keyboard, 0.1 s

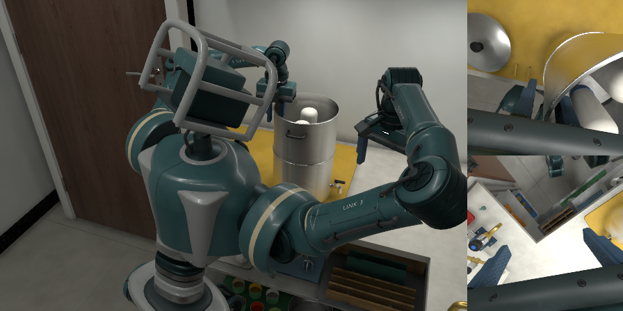R 308 598 784, 0 100 0, -67 0 74, 110. L 100 692 1181, -1 100 -1, 93 1 -38, 26. Base. Camera 951, -2 57 82, 100 4 0

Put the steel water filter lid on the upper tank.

L> r12
